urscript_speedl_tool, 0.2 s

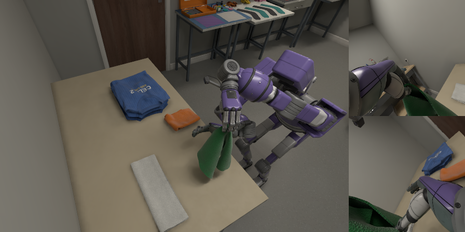R 145 718 535, -71 8 -70, -70 0 72, 96, tips 15 -9 124, 21 102 126, 4 103 125, -12 104 122. L 194 554 465, -1 86 -50, 2 50 86, 0, tips 15 -42 122, 21 -57 125, 4 -56 124, -12 -53 122. Base. Camera 1697, 1 73 69, 100 -2 0

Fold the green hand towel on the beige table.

speedl(in_tool([0.002, -0.025, 0.016, 0.27, 0.00, -0.02]), a=5) # right
rq_move(1) # right
set_thumb([0.000, 0.000, 0.000]) # right
set_index([0.000, 0.000, 0.000]) # right
set_middle([0.000, 0.000, 0.000]) # right
set_ring([0.000, 0.000, 0.000]) # right
speedl(in_tool([0.000, 0.000, 0.000, 0.00, 0.00, 0.00]), a=5) # left
rq_move(255) # left
set_thumb([0.000, 0.000, 0.000]) # left
set_index([0.000, 0.000, 0.000]) # left
set_middle([0.000, 0.000, 0.000]) # left
set_ring([0.000, 0.000, 0.000]) # left
set_base([0.000, 0.000, 0.00])
